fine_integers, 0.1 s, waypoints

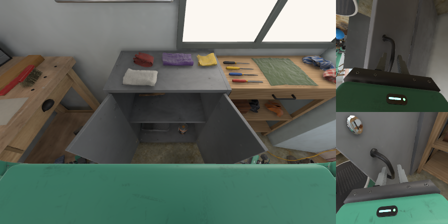R 320 -455 561, 55 72 -43, 79 -61 -1, 30. L 316 469 560, 56 -71 -42, 79 62 0, 30. Base. Head 0 55. Camera 125 0 1358, 57 0 -82, 0 -100 0
31960,-45527,56074,-20823,-10145,-13129,3035,31645,46899,55996,8972,18494,-5760,3040,0,0,0,8,9591

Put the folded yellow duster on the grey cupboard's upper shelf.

29562,-47929,57674,-22034,-8613,-13956,3035,29043,49097,57596,7411,19027,-4776,3040,-41,-79,0,-41,9555
